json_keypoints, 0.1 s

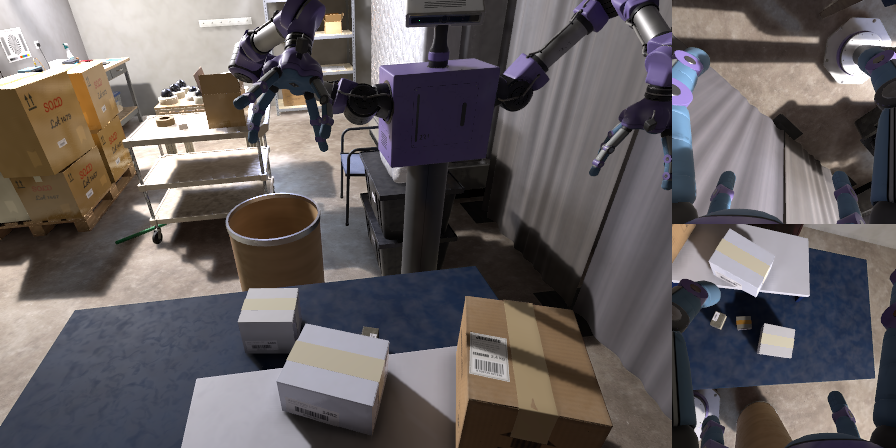R 473 -508 1386, 55 -24 -80, -61 -77 -19, 178, tips 0 -99 179, 140 0 163, 0 99 179, -140 0 163. L 444 406 1199, 0 0 -100, 0 -100 0, 195, tips 0 110 179, 110 0 179, 0 -110 179, -110 0 179. Camera 1301 -512 1657, -85 10 -52, 15 99 -5
{"right": {"points": [406.8, -479.0, 1482.0, 533.8, -431.9, 1405.3, 412.1, -584.0, 1367.2], "thumb": [0.0, -98.6, 179.2], "index": [140.1, 0.0, 162.7], "middle": [0.0, 99.5, 179.3], "ring": [-140.1, 0.0, 162.7]}, "left": {"points": [443.9, 405.7, 1319.4, 444.0, 298.0, 1199.4, 444.0, 513.4, 1199.4], "thumb": [0.0, 109.8, 178.8], "index": [109.9, 0.0, 178.8], "middle": [0.0, -109.9, 178.8], "ring": [-109.9, 0.0, 178.8]}}

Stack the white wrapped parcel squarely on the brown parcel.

{"right": {"points": [451.9, -522.7, 1486.2, 575.3, -461.9, 1417.4, 464.0, -607.6, 1358.4], "thumb": [0.0, -99.6, 179.2], "index": [146.1, 0.0, 157.7], "middle": [0.0, 96.5, 179.3], "ring": [-146.1, 0.0, 157.6]}, "left": {"points": [444.1, 405.7, 1319.5, 444.1, 298.0, 1199.4, 444.1, 513.4, 1199.5]}}
